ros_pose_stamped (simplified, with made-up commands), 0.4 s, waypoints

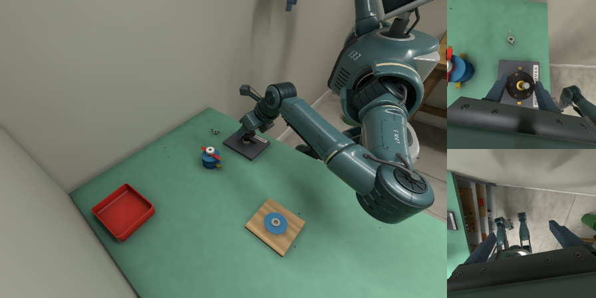R 373 -185 336, 0 0 -100, 0 -100 0, 110. L 385 308 67, 46 -25 -85, -49 -87 -1, 56. Base. Camera 231 841 521, 30 -65 -70, -92 -39 -3
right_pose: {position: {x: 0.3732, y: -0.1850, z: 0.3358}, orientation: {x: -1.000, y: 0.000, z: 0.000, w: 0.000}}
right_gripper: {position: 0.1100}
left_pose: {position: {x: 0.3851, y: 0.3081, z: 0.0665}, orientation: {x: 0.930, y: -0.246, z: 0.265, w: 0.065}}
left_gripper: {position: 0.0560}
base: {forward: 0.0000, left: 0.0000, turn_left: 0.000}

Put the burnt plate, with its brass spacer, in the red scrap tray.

left_pose: {position: {x: 0.3903, y: 0.3188, z: 0.1476}, orientation: {x: 0.933, y: -0.234, z: 0.266, w: 0.061}}
left_gripper: {position: 0.0461}
base: {forward: 0.0000, left: -0.0001, turn_left: 0.000}
